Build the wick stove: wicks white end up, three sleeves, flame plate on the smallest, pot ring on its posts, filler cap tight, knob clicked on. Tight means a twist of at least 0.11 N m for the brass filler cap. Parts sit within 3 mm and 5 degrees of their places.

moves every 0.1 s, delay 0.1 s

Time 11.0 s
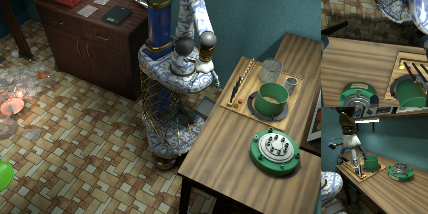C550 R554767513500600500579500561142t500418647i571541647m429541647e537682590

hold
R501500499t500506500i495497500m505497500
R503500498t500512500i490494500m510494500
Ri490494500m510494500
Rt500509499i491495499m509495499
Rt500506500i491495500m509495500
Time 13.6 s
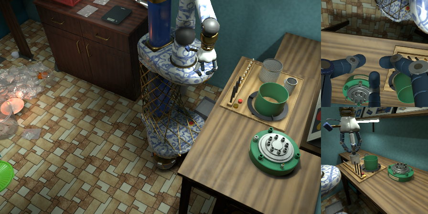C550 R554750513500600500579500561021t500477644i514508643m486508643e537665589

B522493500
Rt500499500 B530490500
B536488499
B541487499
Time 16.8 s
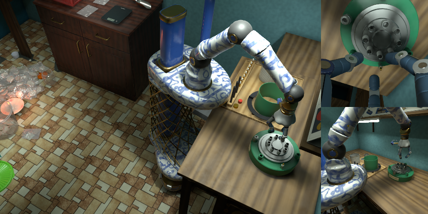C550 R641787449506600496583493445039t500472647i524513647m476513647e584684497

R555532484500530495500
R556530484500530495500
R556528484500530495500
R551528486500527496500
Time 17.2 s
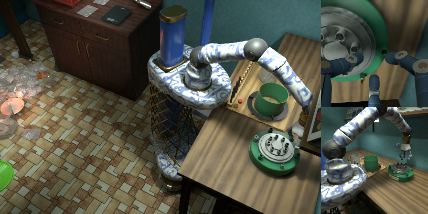C550 R665800442508599494551490415039t500472647i524513647m476513647e602701491

R541528488500522496500
R526525492500513497500
R513520496
R505511498
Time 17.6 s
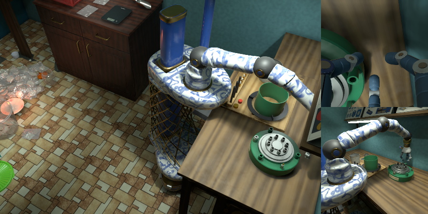C550 R682812437510599492522490403039t500472647i524513647m476513647e615723489

hold
hold
hold
hold
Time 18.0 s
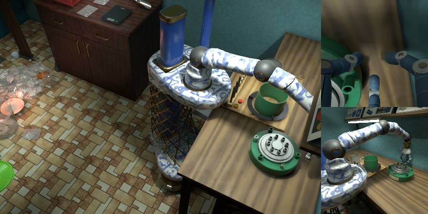C550 R684815437511599492521490403039t500472647i524513647m476513647e615726489

R499512502
R498525504
R499533504
R499533502
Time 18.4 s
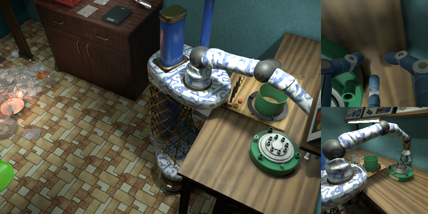C550 R683820438510599492521490403039t500472647i524513647m476513647e616727488

R495526502
R490516503
R487506504
R484501505
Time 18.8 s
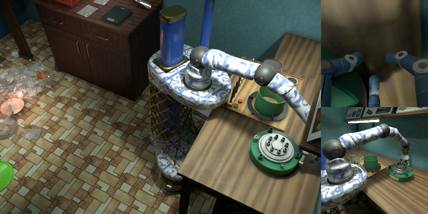C550 R681831439510599492521490403039t500472647i524513647m476513647e617731488

R475502507
R465502510
R457502511m496497500
R455502512t500496500m493495501
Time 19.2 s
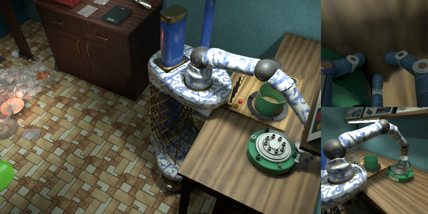C550 R675831442510599491520490403036t500475646i524513647m482518646e615723489

R455502512m491494501
R454502512t500496500m490493501
R454503513m488492501
R454503513m487492501
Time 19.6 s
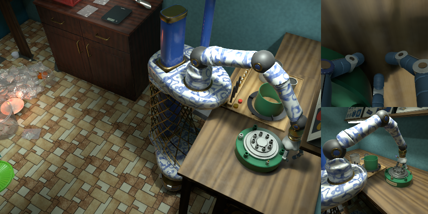C550 R660831446509599491521489403037t500473646i524513647m483519646e609711489

R453503513m486491501
R452503514t500497501m485491501
R452503514m484490501
R454503514m484489501
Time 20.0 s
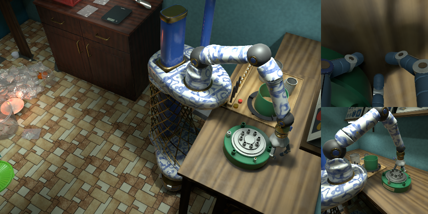C550 R643831451509599491522489403038t500472647i524513647m481519646e601701490

R460503512m484489501
R467503510m485490501
R477503507t500499500m486489501
Rm486488500
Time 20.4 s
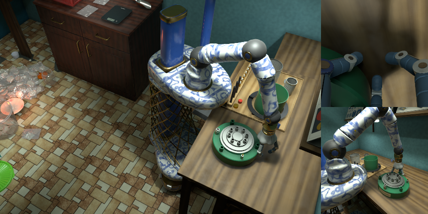C550 R633831454509599491523489403040t500471647i524513647m478518647e597698489

Rm487487500
Rt500500499m487487499
Rt500501500m488487499
R493502502m489487499
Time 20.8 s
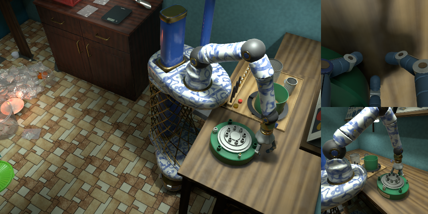C550 R631831455509599491523490403041t500471646i524513647m475516647e596697489

R498500500i498499500m495491499
R504498498t500505499i494497498m506493498
R505492498t500509497i489494496m512494496
R505486499t500501500i501501500m502503500
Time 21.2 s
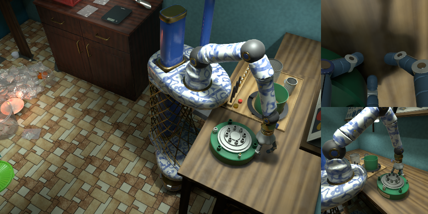C550 R632830454509599492522490403035t500474646i521512646m475509646e596698489

R504483499t500497501m498505501
R504480499
R503470500
R502458501501500502500
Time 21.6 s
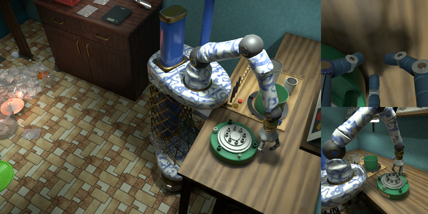C550 R634822453511599492521490403037t500473647i523513646m477513646e594694491

R497449503503500504500
R494444504504500505500
R492442505504500505500
R492443505504500505500
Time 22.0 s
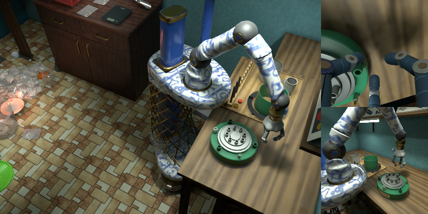C550 R632800455506600495522494403038t500473647i523513646m476514646e587684500

R493449505504500505500
R494456503503500504500
R496467502502500503500
R498477501
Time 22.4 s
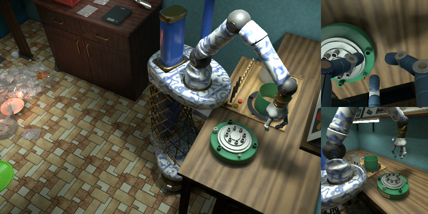C550 R629778457501600499522499402038t500473647i523513646m476514646e580676509

R500488500
hold
hold
hold
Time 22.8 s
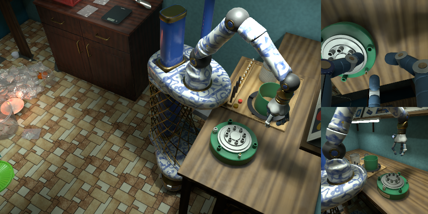C550 R629775457500600500522500402038t500473647i523513646m476514646e579675509

hold
B498501500
B489504500
B478508500
B467511500
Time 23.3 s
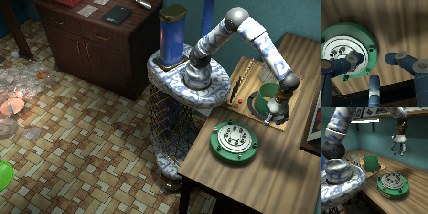C550 R629776460500600500522500402038t500473647i523513646m476514646e579675511

B459514500
B453517500
B451518500
B451517499
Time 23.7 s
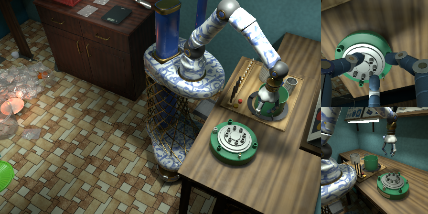C550 R622776478500600500522500402038t500473647i523513646m476514646e573675528

B455516499
B462514500
B471510500
B483506500
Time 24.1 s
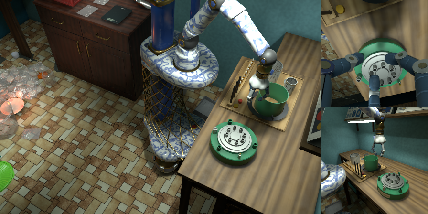C550 R616775496500600500522500402038t500473647i523513646m476514646e567675547

hold
hold
hold
hold
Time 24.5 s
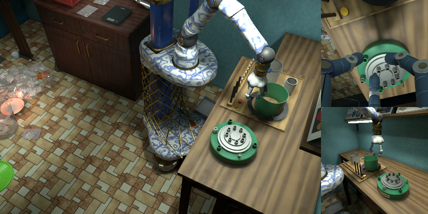C550 R615776498500600500522500402038t500473647i523513646m476514646e565675551

hold
hold
R500511507501493500500t500501500
R499522515502484500500t500507497i492496497m508496497
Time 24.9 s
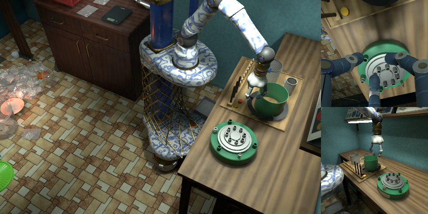C550 R615777500500600500525500403038t500473647i523513646m476514646e565675551

R499528518502473500500t500503500i499499500m502499500
R499529519503464500500t500506498i493496498m507496498
R499530520504459500500t500512495i486491493m515491493
R499530520505459500500t500502500i498499500m502498500
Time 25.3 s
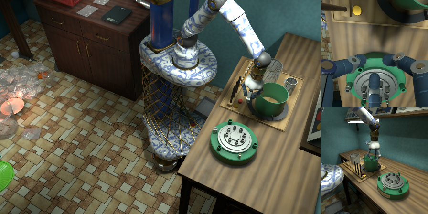C550 R615788507499600504562504421027t500478645i519511645m481511645e566676549

R499529519505459499500t500495502i505503502m495503502
R498529519505459498500i510506505m490506505
R498530520505459497500
R499530519506459496500
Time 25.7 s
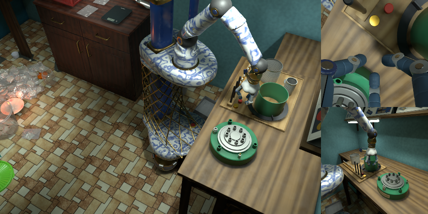C550 R614802517496599510598506479031t500476646i520512646m480512646e568681541

R499530519506459496500
R499530519506459495500
R498530519505459495500
R498529517505463495500
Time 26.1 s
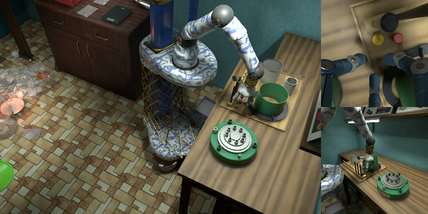C550 R614814524495599516595500532032t500476646i521512647m479512647e570687534

R499526513503477497500
R499521507
R500512503500499499500
R500504501
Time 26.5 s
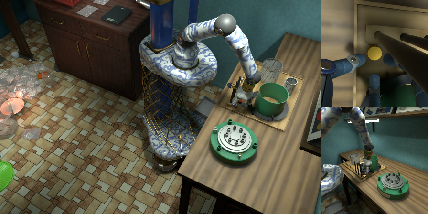C550 R613824529493598518582495557032t500476646i521512647m479512647e573694528

hold
hold
hold
R498506503
R497512505
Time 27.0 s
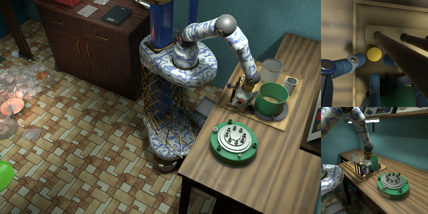C550 R613824529494598518582494557032t500476646i521512647m479512647e573694527

R498514504
R498513501t500502500i498499500m503498500
R499508500t500504500i496498500m505497500
R500504500t500504500
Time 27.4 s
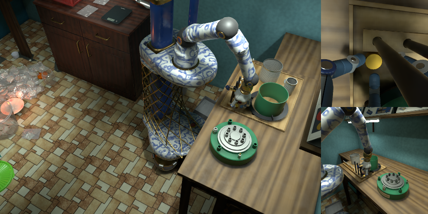C550 R612830530494598518582494557032t500476646i521512647m479512647e575697526

Rt500499500i499500500m505497500
Rm504497500
R500501500m504497500
R500501500m502499500
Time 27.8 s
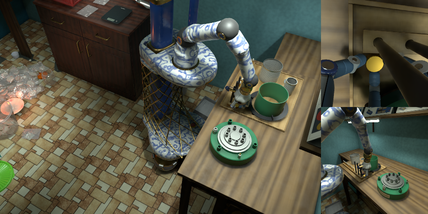C550 R612831530494598518582494557026t500477647i520512647m485509647e576698526

R504501497t500504499i495497498m504498498
R509501493t500507498i490494496m507496496
R512500490t500508497i489493495m508495495
R512500491t500506498i491494496m507496496
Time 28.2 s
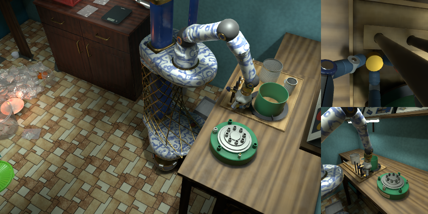C550 R615831528494598518582494557023t500477646i519511647m487507646e577699525

R511500492i492495496m506497497
R511500492
R507500495
hold
